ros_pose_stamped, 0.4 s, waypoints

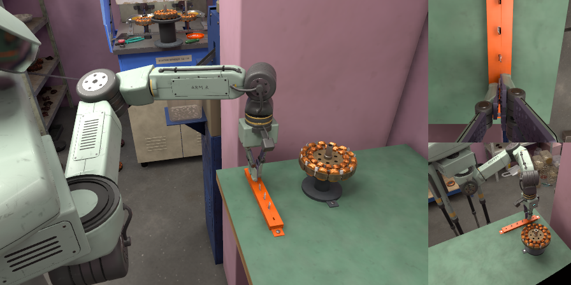R 651 100 42, 0 0 -100, -94 35 0, 1. Camera 226 -415 557, 43 73 -54, 85 -52 -3
pose: {position: {x: 0.6510, y: 0.1004, z: 0.0425}, orientation: {x: 0.569, y: -0.822, z: 0.001, w: 0.001}}
gripper: {position: 0.0009}

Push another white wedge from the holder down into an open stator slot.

pose: {position: {x: 0.6633, y: 0.0781, z: 0.1075}, orientation: {x: 0.388, y: -0.922, z: 0.001, w: 0.000}}
gripper: {position: 0.0000}
